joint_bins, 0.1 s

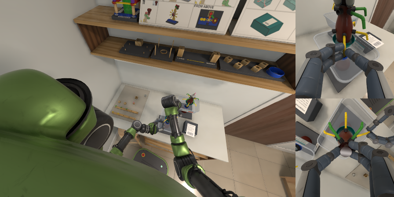R joints -40 13 101 -40 -100 -116, 482 26 294, 0 -1 -100, -80 60 0, 15, tips 0 -16 144, 12 16 146, -12 16 146. L joints -1 -29 104 77 -65 3, 406 61 217, 83 -42 -35, -47 -88 -4, 1, tips 0 9 145, 12 -9 146, -12 -9 146. Torso joints 786. Base. Camera 94 35 1019, 48 26 -83, 48 -88 0

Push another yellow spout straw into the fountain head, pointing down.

128 128 128 128 128 128 1 128 128 128 128 128 128 128 128 128 128 128 128 128 128 128 0 128 128 128 128 128 128 128 128 128 128 128 128 128
